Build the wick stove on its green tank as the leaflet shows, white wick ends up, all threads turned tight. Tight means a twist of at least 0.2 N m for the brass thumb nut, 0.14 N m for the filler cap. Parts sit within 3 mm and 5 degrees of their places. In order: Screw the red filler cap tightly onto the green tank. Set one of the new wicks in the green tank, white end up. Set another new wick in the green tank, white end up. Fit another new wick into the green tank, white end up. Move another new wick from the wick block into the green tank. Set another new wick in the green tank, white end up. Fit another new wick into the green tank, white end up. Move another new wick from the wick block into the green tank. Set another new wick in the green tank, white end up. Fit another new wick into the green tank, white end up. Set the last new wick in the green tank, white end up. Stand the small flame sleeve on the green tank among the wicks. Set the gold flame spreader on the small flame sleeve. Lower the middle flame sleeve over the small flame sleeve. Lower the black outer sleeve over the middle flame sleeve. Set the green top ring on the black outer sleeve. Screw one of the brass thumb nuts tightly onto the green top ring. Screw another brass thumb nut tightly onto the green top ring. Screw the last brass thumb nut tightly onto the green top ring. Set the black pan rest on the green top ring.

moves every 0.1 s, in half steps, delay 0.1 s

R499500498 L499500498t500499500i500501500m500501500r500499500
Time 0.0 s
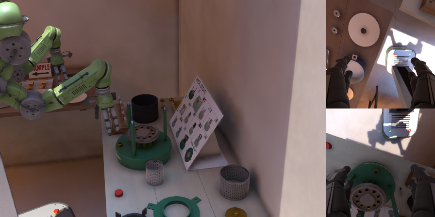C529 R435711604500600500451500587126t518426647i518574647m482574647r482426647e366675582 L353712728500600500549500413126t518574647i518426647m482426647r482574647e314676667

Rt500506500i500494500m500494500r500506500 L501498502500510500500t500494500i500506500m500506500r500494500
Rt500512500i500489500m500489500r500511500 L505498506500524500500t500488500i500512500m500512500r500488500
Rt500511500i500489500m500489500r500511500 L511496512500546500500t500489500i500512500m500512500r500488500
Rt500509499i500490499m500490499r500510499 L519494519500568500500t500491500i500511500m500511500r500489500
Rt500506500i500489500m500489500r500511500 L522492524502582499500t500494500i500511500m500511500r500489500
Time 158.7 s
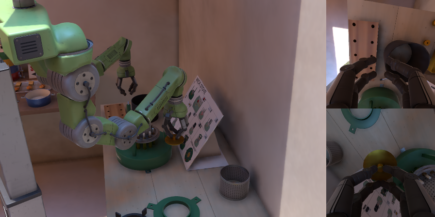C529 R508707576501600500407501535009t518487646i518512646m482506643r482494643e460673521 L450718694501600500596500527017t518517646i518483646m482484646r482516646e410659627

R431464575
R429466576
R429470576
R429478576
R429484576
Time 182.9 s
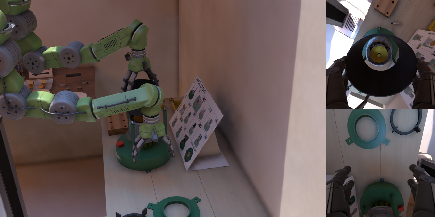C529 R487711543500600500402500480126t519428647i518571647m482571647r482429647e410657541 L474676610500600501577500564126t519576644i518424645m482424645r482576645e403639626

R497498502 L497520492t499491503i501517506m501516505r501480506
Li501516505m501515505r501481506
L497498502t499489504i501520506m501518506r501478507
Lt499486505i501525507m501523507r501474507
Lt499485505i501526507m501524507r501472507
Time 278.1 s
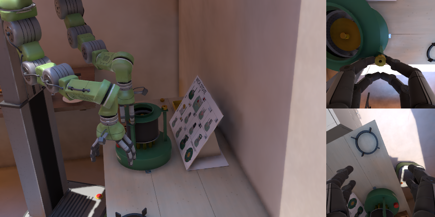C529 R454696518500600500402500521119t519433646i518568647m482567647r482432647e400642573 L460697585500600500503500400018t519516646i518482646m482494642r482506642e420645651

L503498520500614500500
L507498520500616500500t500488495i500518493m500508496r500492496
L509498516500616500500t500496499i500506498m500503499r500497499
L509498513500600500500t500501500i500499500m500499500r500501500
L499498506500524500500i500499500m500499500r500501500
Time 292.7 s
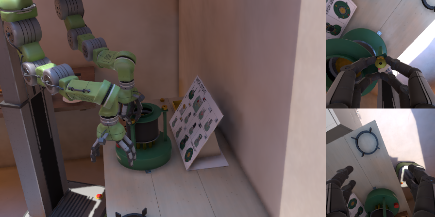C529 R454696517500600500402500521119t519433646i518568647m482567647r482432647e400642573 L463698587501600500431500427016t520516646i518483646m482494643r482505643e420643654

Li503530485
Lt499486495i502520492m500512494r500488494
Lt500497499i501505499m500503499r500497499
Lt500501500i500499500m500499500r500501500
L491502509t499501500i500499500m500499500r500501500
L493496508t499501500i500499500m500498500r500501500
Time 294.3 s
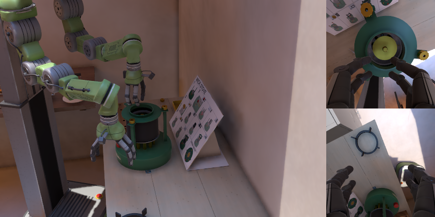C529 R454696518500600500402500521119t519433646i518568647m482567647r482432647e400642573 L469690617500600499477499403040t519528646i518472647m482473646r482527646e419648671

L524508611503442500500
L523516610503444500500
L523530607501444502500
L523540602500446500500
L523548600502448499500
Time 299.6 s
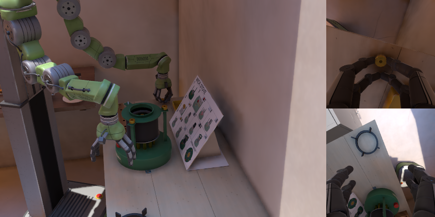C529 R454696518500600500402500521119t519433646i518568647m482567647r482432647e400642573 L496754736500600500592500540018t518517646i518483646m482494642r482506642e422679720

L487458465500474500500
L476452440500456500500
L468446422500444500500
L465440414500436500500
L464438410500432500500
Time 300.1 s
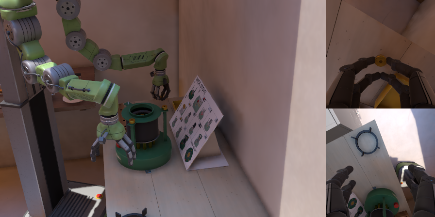C529 R454696518500600500402500521119t519433646i518568647m482567647r482432647e400642573 L492744725500600501577500564018t518517646i518483646m482494642r482506642e415681715

L466438409498432501500
L466438409498432501500
L466438409498432501500
L466438409498434501500
L466438409498434501500
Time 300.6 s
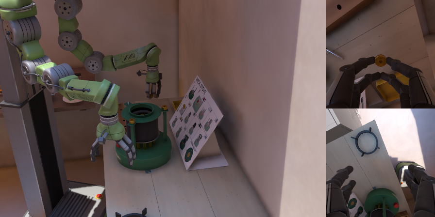C529 R454696518500600500402500521119t519433646i518568647m482567647r482432647e400642573 L483728701501600501527499596018t518517646i518483646m482494642r482506642e408681709

L466438409498432501500
L466438409498432501500
L466436409498432501500
L464436410498432501500
L464438410498434501500
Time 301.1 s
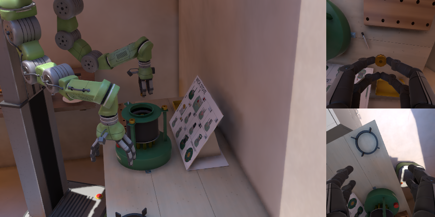C529 R454696518500600500402500521119t519433646i518568647m482567647r482432647e400642573 L475712677500600501467499594018t518517646i518483646m482494642r482506642e407676702

L464438410498434501500
L465436412498434501500
L464436413497432500500
L465438412497432500500
L466438413497434500500
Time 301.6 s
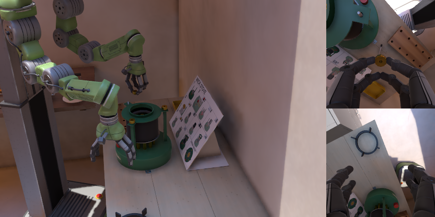C529 R454696518500600500402500521119t519433646i518568647m482567647r482432647e400642573 L466695653500600501419499559018t518517646i518483646m482494642r482506642e407660695

L468442422498440501500
L472452434498448501500
L481474457498464501500
L489494478499480498500
L495504494
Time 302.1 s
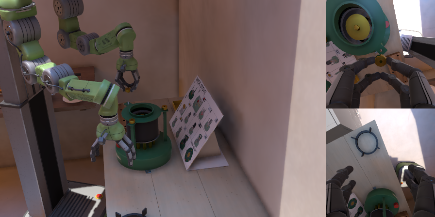C529 R454696517500600500402500521119t519433646i518568647m482567647r482432647e400642573 L458683634499600501401499515018t518517646i518483646m482494642r482506642e408648686

hold
L498500504498500501500
hold
L498500504
L498516504
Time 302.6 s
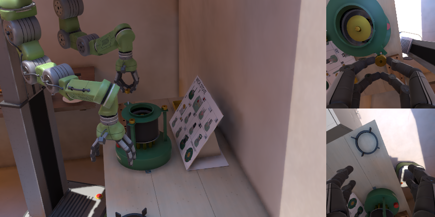C529 R454696518500600500402500521119t519433646i518568647m482567647r482432647e400642573 L458684633500600500401500511018t518517646i518483646m482494642r482506642e408649685

L498532504
L496544505
L498544507
L498536504
L500524503
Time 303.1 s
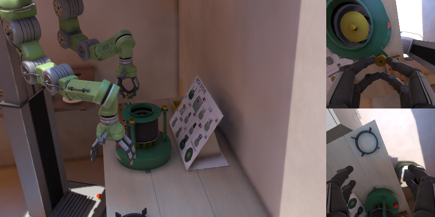C529 R454696518500600500402500521119t519433646i518568647m482567647r482432647e400642573 L458692633499600500401499511018t518517646i518483646m482494642r482506642e408656686

L498516501
L498514504
hold
hold
L506500501500548500500
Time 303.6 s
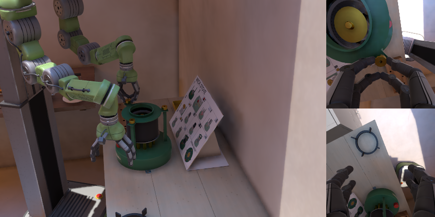C529 R454696518500600500402500521119t519433646i518568647m482567647r482432647e400642573 L458697633500600500401500511018t518517646i518483646m482494642r482506642e408660686

L510500497500594500500
L514500495500616500500
L511500492499618498500
L509500489499618498500
L505500486500618500500
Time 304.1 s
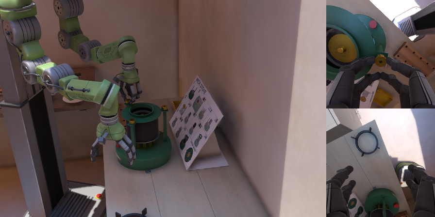C529 R454696518500600500402500521119t519433646i518568647m482567647r482432647e400642573 L461697632500600500435500576018t518517646i518483646m482494642r482506642e409656685

L502500486500618500500
L498500484500618500500
L494500485499618498500
L491500487499618498500
L487500489500618500500
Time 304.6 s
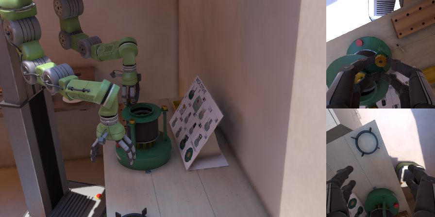C529 R454696518500600500402500521119t519433646i518568647m482567647r482432647e400642573 L462697627500600500534500594018t518517646i518483646m482494642r482506642e410651683

L484500492500618500500
L481500494500618500500e496496498
L480500497500618500500e494506499
L481500501498618501500e494510502
L482500506498618501500e492508506
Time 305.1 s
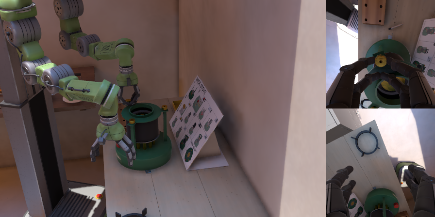C529 R454696517500600500402500521119t519433646i518568647m482567647r482432647e400643573 L458697624500600501599500516018t518517646i518483646m482494642r482506642e408648682

L481500509500618500500e490508507
L482500513500618500500e489510508
Re502492499 L486500515500618500500e491512509
L489500518500618500500e491512511
L493500520500618500500e493510510
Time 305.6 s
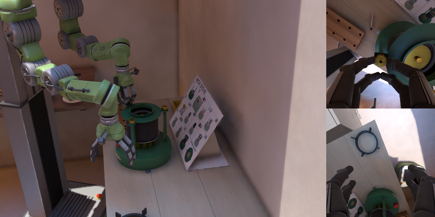C529 R454696517500600500402500521119t519433646i518568647m482567647r482432647e400643573 L454697626500600500562500421018t518517646i518483646m482494642r482506642e406651684

L495500521500618500500
L500500520500618500500
L503500520500618500500t500488496i500517494m500507497r500493497
L506500518500618500500t500496499i500506498m500502499r500498499
L506500515500602500500t500501500i500499500m500499500r500501500
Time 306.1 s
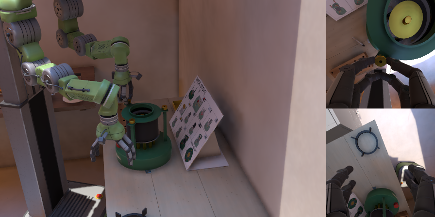C529 R454696518500600500402500521119t519433646i518568647m482567647r482432647e400642573 L453697630500600500461500408018t518517646i518483646m482494642r482506642e404649688

L502500506500526500500t500501500i500499500m500499500r500501500
L492498496500440500500t500502500i500499500m500498500r500502500
L489494488500394500500t500502500i500498500m500498500r500502500
L492492486500384500500t500505500i500494500m500492501r500508501
L497492485500384500500t500506500i500494500m500488503r500513503
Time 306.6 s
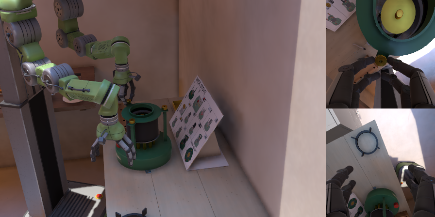C529 R454696517500600500402500521119t519433646i518568647m482567647r482432647e400642573 L453697631500600500461500408025t519521647i518480647m482492642r482508643e404651688

L499494486500386500500t500503500i500496500m500487503r500513503
L502496486500386500500m500490503r500510503
L506498488500386500500e513506483
L510498490500384500500m500497501r500503501e512498486
Re502498499 L511498492500384500500r500502500e515498487
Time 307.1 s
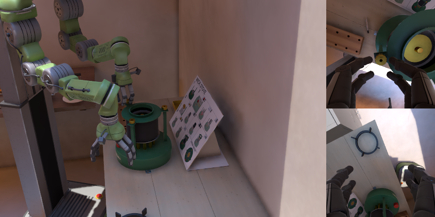C529 R454696518500600500402500521119t519433646i518568647m482567647r482432647e400642573 L454696626500600500559500419034t519525647i518475647m482477646r482523646e407655683

Re502496499 L514498495500384500500m500499500e515502487
L516498498499386498500m500499500
L517500503499386498500e512502493
L515498504500384500500e512496496
L514500509500384500500r500503501e510496497
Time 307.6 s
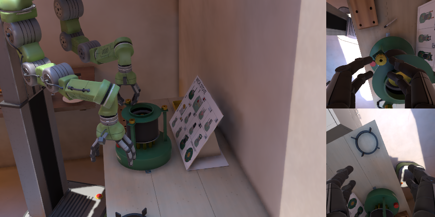C529 R454696517500600500402500521119t519433646i518568647m482567647r482432647e400641573 L458696624500600500600500510034t519525647i518475647m482475646r482523646e410655681

L514500512500384500500e508500501
L511498515500386500500r500501500e505498504
L507498517500386500500e504500505
L504500519500384500500e501504509
L504498522499384498500e500504510
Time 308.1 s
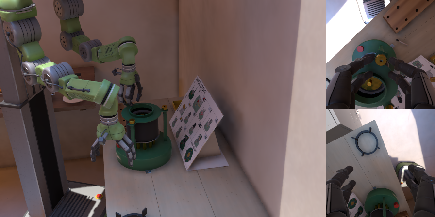C529 R454696517500600500402500521119t519433646i518568647m482567647r482432647e400641573 L461696627499600500542500591034t519525647i518475647m482476646r482525646e411655681

L500500520500384500500e497502510
Re503506498 L496500518500384500500e493500510
L490502517500386500500e491502511
L486504518500386500500e491504511
L483502515500384500500e491506509
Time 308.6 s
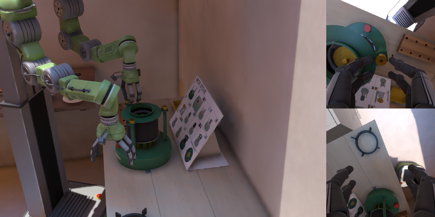C529 R454696518500600500402500521119t519433646i518568647m482567647r482432647e400642573 L461696631500600500443500582034t519525647i518475647m482475646r482525646e409656685

L482504513500384500500t500497500i500503500m500502500r500498500e490512507
L481504509500384500500t500492500i500508500m500508500r500492500
L484500505500392500500t500489500i500512500m500511500r500489500
L488498501500430500500t500499500i500502500m500502500r500498500
Lt500494497i500509496m500508497r500492497
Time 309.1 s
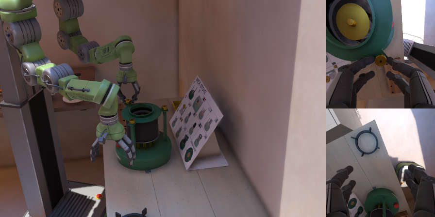C529 R454696518500600500402500521119t519433646i518568647m482567647r482432647e400642573 L457697633500600500401500487021t518518647i518481647m482483646r482518646e407660687

Lt500488494i500517492m500515493r500485493
Lt500483493i500522490m500520491r500480491
Lt500485494i500521491m500514494r500486494
Lt500484494i500522491m500509497r500491497
hold
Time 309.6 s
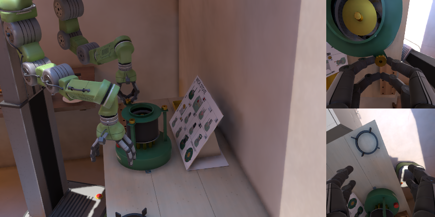C529 R454696518500600500402500521119t519433646i518568647m482567647r482432647e400642573 L457697633500600500401500483018t518517646i518482646m482495642r482506642e407660687

L498496504m500509496
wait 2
L505498504498546501500
L512498503498592501500
L516496501500612500500
L515496497499614498500
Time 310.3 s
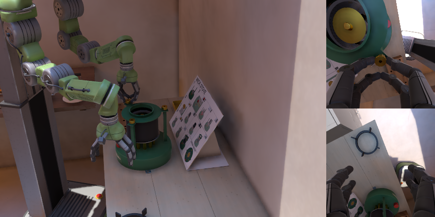C529 R454696518500600500402500521119t519433646i518568647m482567647r482432647e400642573 L458697633499600500403499524018t519516646i518482646m482495642r482506642e407658687

Re503502498 L512498493499616498500e508472494
L510496490499616498500
L506498488500616500500
L503498488500614500500
L499498486498614501500
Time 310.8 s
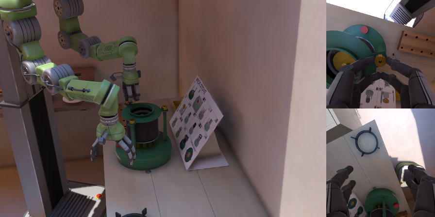C529 R454696518500600500402500521119t519433646i518568647m482567647r482432647e400643573 L462697630500600501472499596018t518516646i518482646m482495642r482506642e409652685

L497498485498616501500
L492496486500616500500
L488496487499614498500e499494491
L485498489499614498500e498504494
Re502494499 L482498493500616500500e498506494
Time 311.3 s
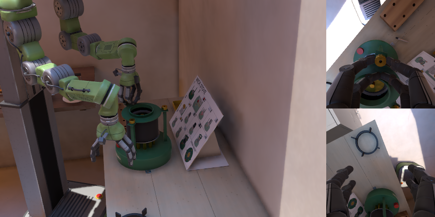C529 R454696518500600500402500521119t519433646i518568647m482567647r482432647e400643573 L461697626500600500568500573018t518517646i518482646m482495642r482506642e409648683

L480498497500616500500e498502497
L480498500500614500500e494502499
L478498504500614500500e492506503
L479498508500616500500e491506504
L481498511501616502500e492506506
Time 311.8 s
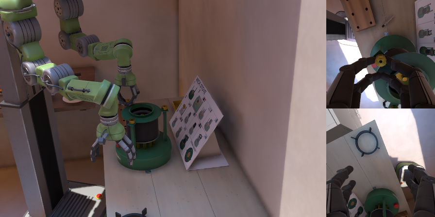C529 R454696517500600500402500521119t519433646i518568647m482567647r482432647e400642573 L456697625500600500595500468018t518517646i518483646m482495642r482506642e407649683

Re503498498 L483498515501614502500e494512505
L486498518500614500500
L487498519500614500500
L491498521500616500500
L494498522500616500500
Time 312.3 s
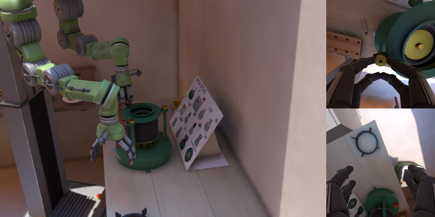C529 R454696517500600500402500521119t519433646i518568647m482567647r482432647e400642573 L453697627500600500531500405018t519517646i518483646m482495642r482506642e405650686

L499498523500616500500
L504498522500614500500t500488495i500517494m500507497r500493497
L507498520500614500500t500496498i500506498m500502499r500498499
L507498517499600498500t500501500i500499500m500499500r500501500
L500498507499524498500t500501500i500499500m500499500r500501500
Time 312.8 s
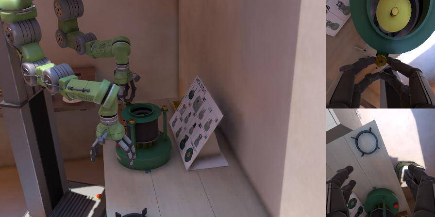C529 R454696517500600500402500521119t519433646i518568647m482567647r482432647e400642573 L454697632499600500435500424020t519518646i518482646m482494642r482507642e404649689

L492498496500440500500t500501500i500498500m500498500r500502500
L489496488501394502500t500502500i500498500m500498500r500502500
L492494486500384500500t500505500i500494500m500492501r500508501
L497492485502384499500t500506500i500494500m500487503r500512503
L499494486500384500500t500504500i500496500m500487503r500512503
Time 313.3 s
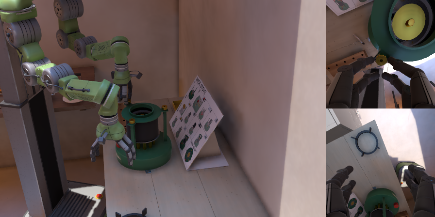C529 R454696517500600500402500521119t519433646i518568647m482567647r482432647e400642573 L453696629500600500501500400032t519524647i518476646m482486644r482514644e405653686

L502496486500384500500t500501500m500490503r500509503e514508482
L506498488500386500500m500494502r500506502
L509498489500386500500m500496501e513500483
L511498492500386500500r500502500e512496486
Re503496498 L514498495500384500500e513500488
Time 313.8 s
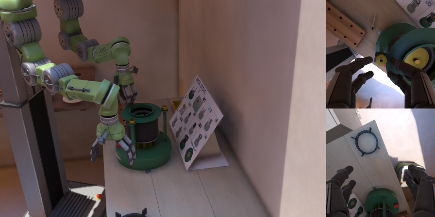C529 R454696518500600500402500521119t519433646i518568647m482567647r482432647e400642573 L455696625500600500581500441034t519526647i518475646m482476647r482524647e407655683

Re503496498 L516500498500384500500r500501500e515504489
L517498503500384500500e511498495
Re502494499 L516498505500384500500e512500496
Re502494499 L514500509500386500500e510504497
L514500512500386500500e507504500
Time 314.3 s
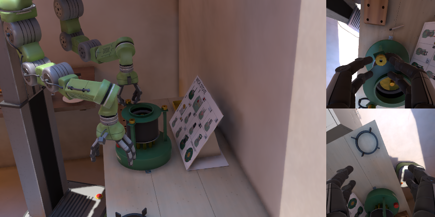C529 R454696518500600500402500521119t519433646i518568647m482567647r482432647e400641573 L459696625499600500591501540034t519526647i518475646m482475647r482524647e410654681

L511496515499386498500e505500504
L507498517500384500500e502498506
L504498519500384500500e500500507
L501500522500384500500e499502508
L498502521500384500500e497502510
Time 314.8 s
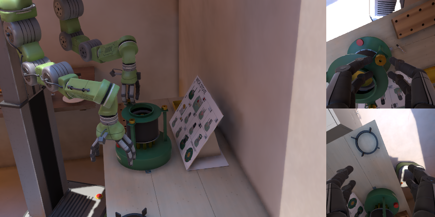C529 R454696518500600500402500521119t519433646i518568647m482567647r482432647e400641573 L462696629500600500512500599034t519526647i518475646m482475646r482525647e411655682

Re503510498 L496498518500384500500e493496510
L491502519500386500500e491500511
L487504517500386500500e491502511
Re502496499 L483504515500384500500e491510509
L481504511500384500500t500497500i500502500m500502500r500497500
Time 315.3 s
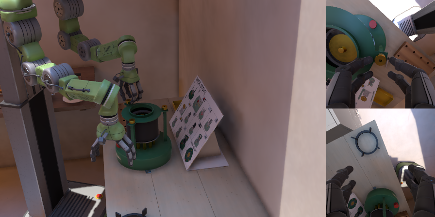C529 R454696517500600500402500521119t519433646i518568647m482567647r482432647e400642573 L460696633500600500421500561034t519526647i518475646m482475646r482525647e408655686

L481504509500384500500t500491500i500508500m500508500r500492500
L484500505500392500500t500488500i500512500m500511500r500489500
L488498501500432500500t500496499i500506499m500506499r500494499
L494498502500474500500t500491496i500513495m500513495r500487495
Lt500485493i500521490m500518491r500481491
